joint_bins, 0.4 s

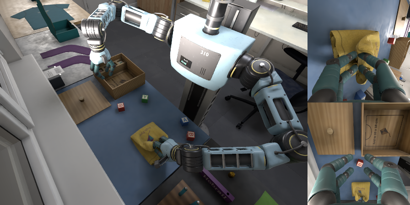R joints 118 74 -105 117 -78 97 49, 407 -310 192, 0 0 -100, -99 11 0, 25, tips 18 -20 131, 19 21 131, -19 20 131, -19 -20 131. L joints 70 56 -86 103 -67 56 -66, 444 95 46, -7 -67 -74, -13 -73 67, 0, tips 19 5 132, 19 -10 131, -19 -9 131, -19 6 132. Torso joints 599. Base. Camera 690 259 716, -48 -41 -78, -69 73 4

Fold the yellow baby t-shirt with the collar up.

128 128 128 128 128 128 128 56 128 128 128 128 128 128 128 128 128 128 128 128 131 128 127 130 124 130 133 23 128 159 141 128 92 149 128 93 149 128 165 150 128 128 128 128
